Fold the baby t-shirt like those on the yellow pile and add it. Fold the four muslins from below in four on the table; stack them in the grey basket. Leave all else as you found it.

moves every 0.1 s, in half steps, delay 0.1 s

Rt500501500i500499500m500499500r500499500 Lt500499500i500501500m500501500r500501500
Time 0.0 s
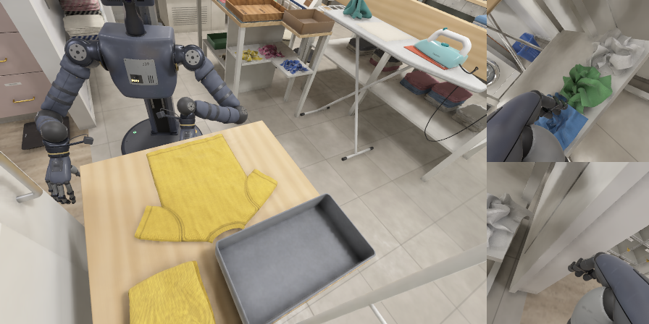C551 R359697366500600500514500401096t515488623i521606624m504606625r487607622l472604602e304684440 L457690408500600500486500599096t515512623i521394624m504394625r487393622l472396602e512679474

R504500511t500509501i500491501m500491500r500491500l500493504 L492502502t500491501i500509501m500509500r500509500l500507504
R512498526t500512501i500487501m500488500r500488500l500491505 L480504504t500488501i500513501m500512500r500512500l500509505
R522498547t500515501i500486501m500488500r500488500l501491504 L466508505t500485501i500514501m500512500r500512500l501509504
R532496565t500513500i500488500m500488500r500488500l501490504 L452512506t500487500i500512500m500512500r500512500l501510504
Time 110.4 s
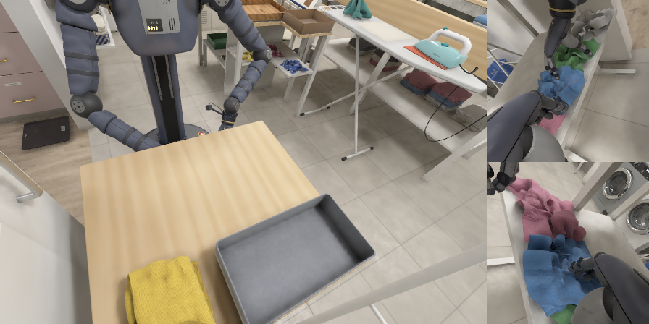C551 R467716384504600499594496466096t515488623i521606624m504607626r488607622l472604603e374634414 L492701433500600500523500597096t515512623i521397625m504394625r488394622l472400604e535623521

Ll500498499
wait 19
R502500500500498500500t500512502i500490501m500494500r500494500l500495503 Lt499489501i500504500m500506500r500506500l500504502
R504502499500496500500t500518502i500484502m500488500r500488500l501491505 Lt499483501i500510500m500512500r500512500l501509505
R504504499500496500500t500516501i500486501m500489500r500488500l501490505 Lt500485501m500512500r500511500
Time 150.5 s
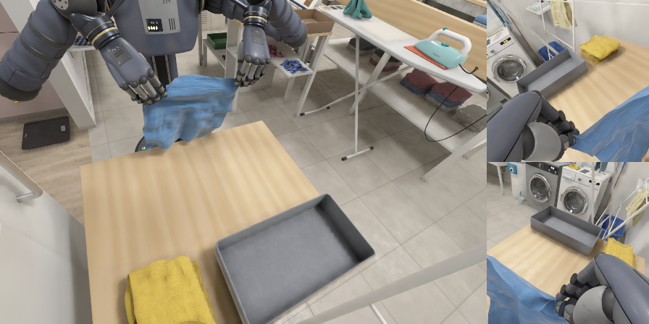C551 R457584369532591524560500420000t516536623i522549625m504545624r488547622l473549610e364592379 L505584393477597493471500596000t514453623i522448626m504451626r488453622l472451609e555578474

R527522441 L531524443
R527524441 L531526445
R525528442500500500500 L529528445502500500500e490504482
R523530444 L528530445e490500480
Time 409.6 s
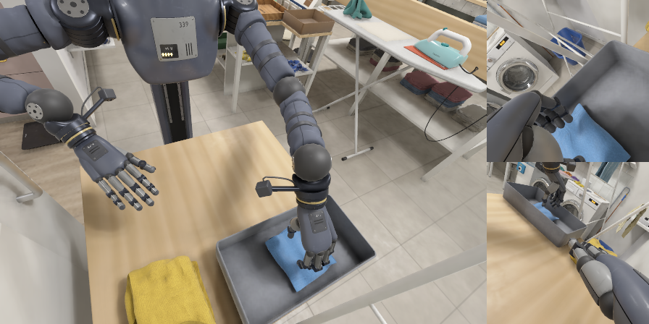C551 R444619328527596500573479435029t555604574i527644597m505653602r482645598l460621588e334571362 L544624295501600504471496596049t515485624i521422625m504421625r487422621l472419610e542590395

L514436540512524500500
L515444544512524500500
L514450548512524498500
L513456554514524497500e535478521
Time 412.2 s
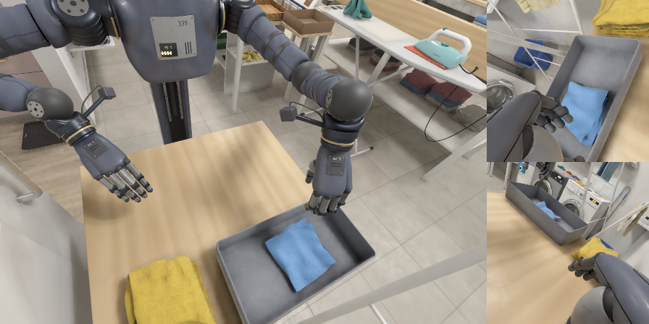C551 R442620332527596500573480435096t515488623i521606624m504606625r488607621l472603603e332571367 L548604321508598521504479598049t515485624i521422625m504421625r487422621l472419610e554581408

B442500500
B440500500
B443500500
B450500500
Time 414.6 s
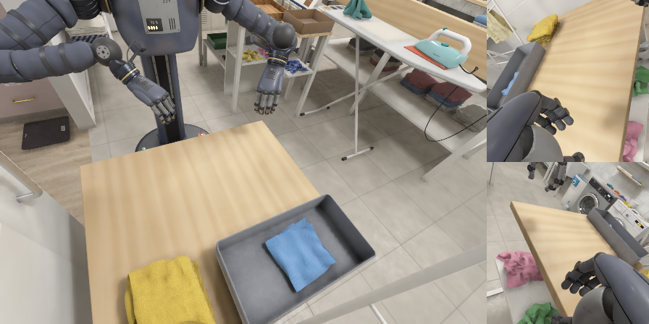C551 R447624399515599502591487460033t516522624i521569625m504572625r488575622l473577609e341590386 L527616416503600502530497595040t515481624i521426625m504425626r487425621l472423610e555597508

R552514553497486507500 L497524586495506507500e503406624
R546516546497488505500i500504501 L494526571495506505500e502380600
R540516537498490502500 L491526555496504503500e503354565
R537520533499492504500 L489532547496504503500e500332529
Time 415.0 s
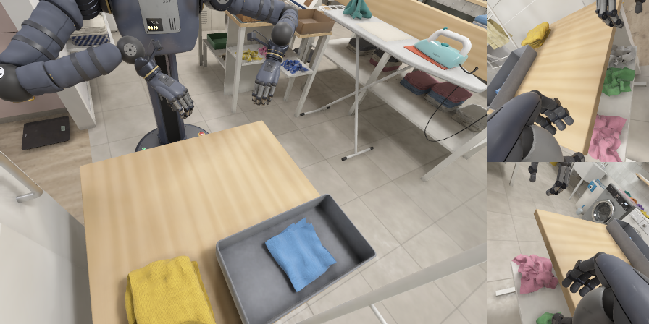C551 R458627410510599501595491470039t515520624i521574625m504574625r488575622l473577609e358596382 L526622433500600498535502594040t515481624i521426625m504425626r487425621l472423610e556578533

R542532536497494505500 L490548549496502503500e494354509
R545542538496494503500 L492560551496500503500e491406498
R537538533496496503500 L494554542496500503500e494462499
R525528523 L495540527e498492502
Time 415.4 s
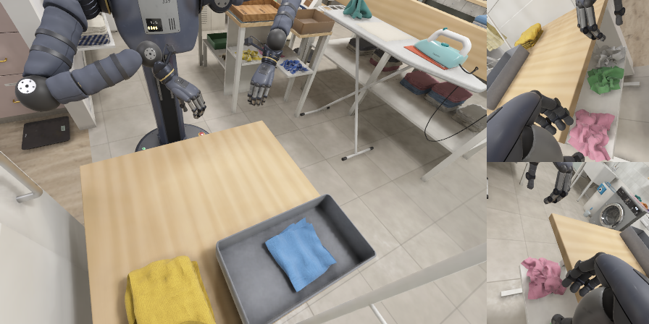C551 R467633418507600500597493475039t515520624i521574626m504574625r488575622l473577609e372603382 L524631444498600495537505593040t515481624i521426625m504425626r487425621l472423610e555550536

R512514510498498500500 L496520511498500500500
R502504502 L496506503
hold
R500500500
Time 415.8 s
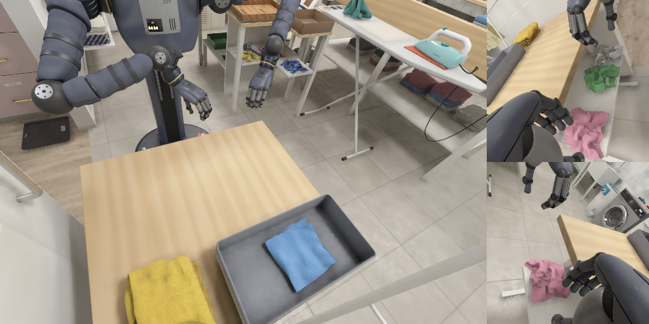C551 R470637421506600498597494477039t515520624i521574626m504574625r488575622l473577609e377606384 L523637447497600494537507593040t515481624i521426625m504425626r487425621l472423610e555549537

hold
hold
L502500498
R500500498
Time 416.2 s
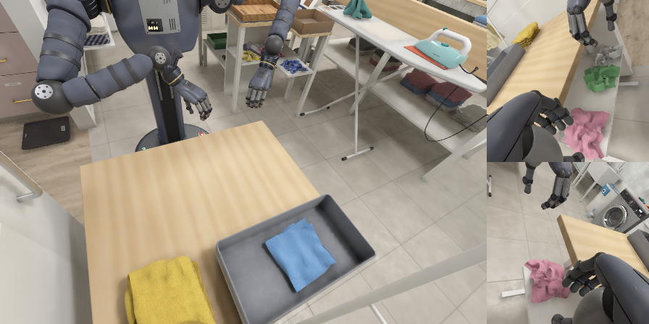C551 R470637421506600499597494477039t515520624i521574626m504574625r488575622l473577609e377606384 L523637447497600494537507593040t515481624i521426625m504425626r487425621l472423610e555549537

hold
hold
hold
R500502500 L500502500
R500510500e500508500 L500510500e500510500
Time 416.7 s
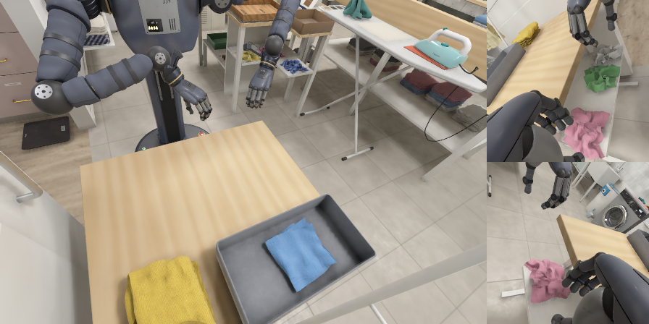C551 R470637421506600499597494477039t515520624i521574626m504574625r488575622l473577609e376606384 L523637447497600494537507593040t515481624i521426625m504425626r487425621l472423610e555549537

R500522500e500522500 L500522500e500522498
R500534500e500534500 L500534500e500534498
R500542500e498540500 L500542498e500542500
R500550500e496544503 L500550500e502552500
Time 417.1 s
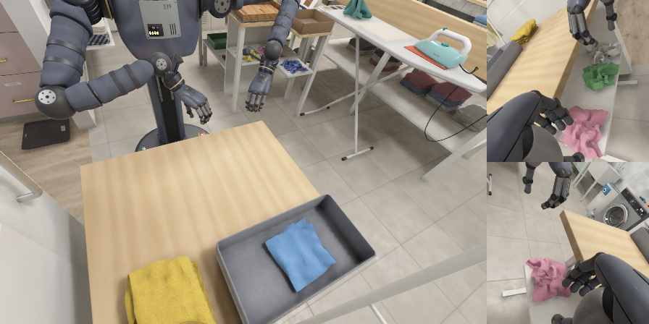C551 R470643421506600499597494477039t515520624i521574626m504574625r488575622l473577609e376610384 L523643447497600494537507593040t515481624i521426625m504425626r487425621l472423610e555554537

R500546500e496542503 L500546500e500548500
R500540500e498540500 L500540500e500542500
R498540500e500540500 L498538500e500540500
R498542500e500542500 L498542500e500540500
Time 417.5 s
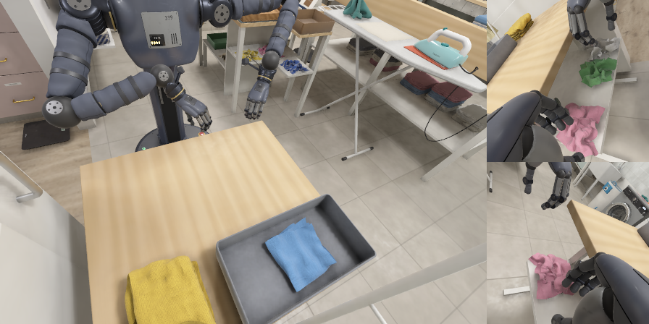C551 R471653421506600499597493477039t515520624i521574626m504574625r488575622l473577609e376619384 L523652447497600494537507593040t515481624i521426625m504425626r487425621l472423610e555564537

R500542500e500542500 L500542500e500542500
R500538500e500540500 L500540500e500540500
R500536500e500538500 L500536500e500536500
R500536500e500538500 L500536500e500534500
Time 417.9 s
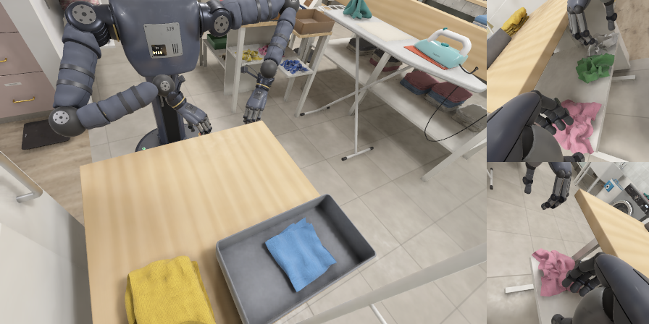C551 R470660421506600499597494477039t515520624i521574626m504574625r488575622l473577609e376628384 L523660447497600494537507593040t515481624i521426625m504425626r487425621l472423610e555573537

R500536500e500538498 L500536500e500536500
R500538500e500540498 L500538500e500540500
R500540500e500540500 L500540500e500540500
R500540500e500540500 L500540500e500540500
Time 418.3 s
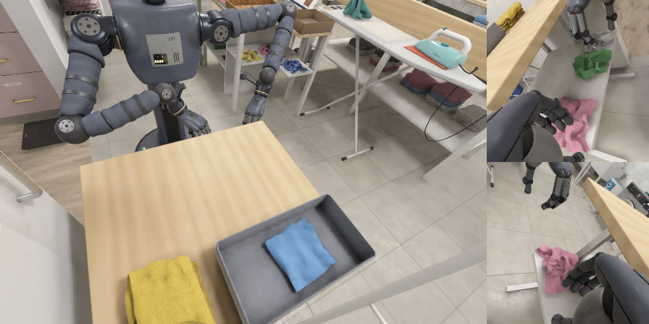C551 R470670421506600499597494477039t515520624i521574626m504574625r488575622l473577609e376636384 L523670447497600494537507593040t515481624i521426625m504425626r487425621l472423610e555581537

R500540500e500540500 L500538500e500540500
R500540500e500540500 L498540500e500540500
R500538500e500540500 L498540500e500538500
R500538500e500538498 L500538500e500538500
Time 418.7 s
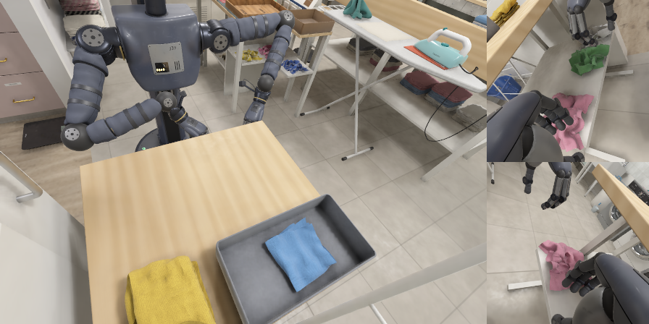C551 R470678421506600499597494477039t515520624i521574626m504574625r488575622l473577609e376645384 L523678447497600494537507593040t515481624i521426625m504425626r487425621l472423610e555590537

R498538502e500538498 L500536500e500538500
R498534500e502538498 L500534500e498534500
R500524500e503532495 L500526500e498524500
R500512500e504518497 L500512500
